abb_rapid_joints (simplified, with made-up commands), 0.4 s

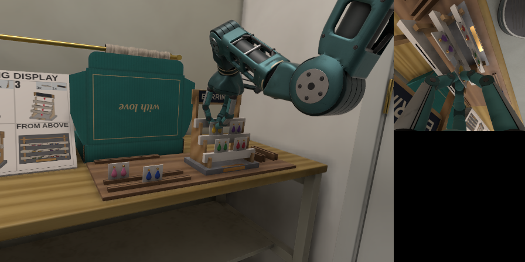R joints -12 14 105 -37 -85 -118, 535 24 144, 26 3 -96, -58 80 -13, 2, tips 0 -8 152, 9 5 152, -8 4 152. Torso joints 748. Base. Camera -99 390 254, 89 -42 -19, -42 -90 6
MoveAbsJ [-11.9,13.9,105.5,-37.2,-85.5,-118.4], v10, fine, tool0;
g_MoveTo 1.5;
Set_thumb [0.0,-8.1,152.3];
Set_index [8.8,5.1,152.4];
Set_middle [-7.7,4.4,152.3];
Set_torso [747.9];
Set_base [0.0,0.0,0.0];

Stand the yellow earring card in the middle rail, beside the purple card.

MoveAbsJ [-11.8,13.8,105.3,-37.2,-85.5,-118.4], v10, fine, tool0;
g_MoveTo 5.1;
Set_thumb [0.0,-10.7,152.3];
Set_index [10.5,6.5,152.5];
Set_middle [-10.0,5.6,152.3];
